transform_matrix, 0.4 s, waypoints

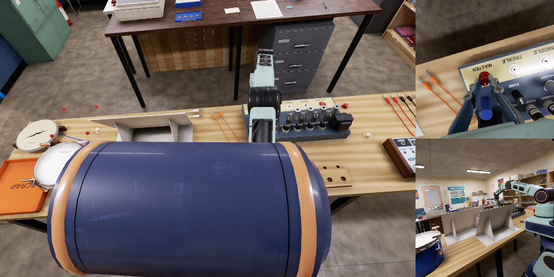R 695 -140 100, 0 -1 -100, -1 -100 1, 21. Base. Camera -98 107 945, 57 2 -82, -5 -100 -6
matrix: 1.000 -0.005 0.004 0.695 -0.005 -1.000 -0.012 -0.140 0.004 0.012 -1.000 0.100; gripper: 0.021
base: 0.000 0.000 0.000

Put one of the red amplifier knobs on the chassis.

matrix: 1.000 -0.013 0.005 0.695 -0.013 -1.000 -0.012 -0.141 0.006 0.012 -1.000 0.097; gripper: 0.012
